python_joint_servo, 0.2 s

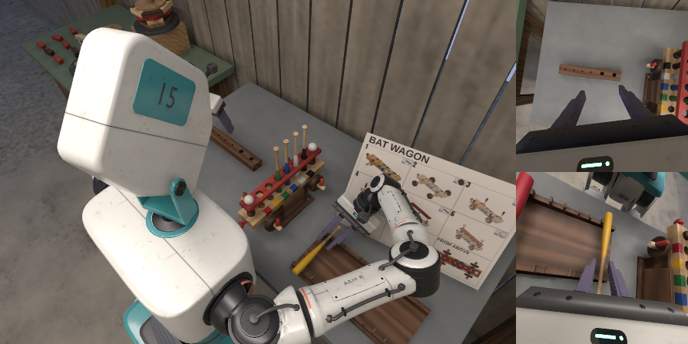R joints 91 29 -115 73 133 -80 27, 420 -127 35, -50 30 -81, 1 94 34, 30. L joints 121 73 -100 124 91 -93 -115, 424 332 242, 33 8 -94, 25 -97 0, 80. Torso joints 322. Base. Camera -34 -402 987, 41 50 -76, 71 -70 -9
right.servo_j([1.584, 0.507, -2.010, 1.276, 2.318, -1.397, 0.470])
right.gripper.move(0.030)
left.servo_j([2.110, 1.273, -1.741, 2.170, 1.581, -1.623, -2.014])
left.gripper.move(0.080)
torso.move(0.322)
base.move(0.000, 0.000, 0.000)

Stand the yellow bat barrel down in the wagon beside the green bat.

right.servo_j([1.589, 0.515, -2.012, 1.292, 2.312, -1.384, 0.483])
right.gripper.move(0.000)
